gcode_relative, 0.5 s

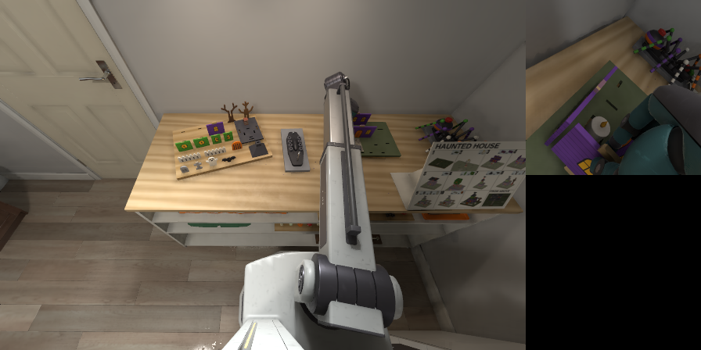R 803 -235 120, 0 1 -100, 7 -100 -1, 0, tips 22 39 122, 20 56 121, 6 29 74, -8 26 70, -17 29 63. Base. Head 0 57. Camera 24 170 800, 54 0 -84, 0 -100 0

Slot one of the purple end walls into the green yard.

G91 G1 X2.0 Y-7.4 Z-3.4 A2.0 B-0.6 C5.6 S0.0
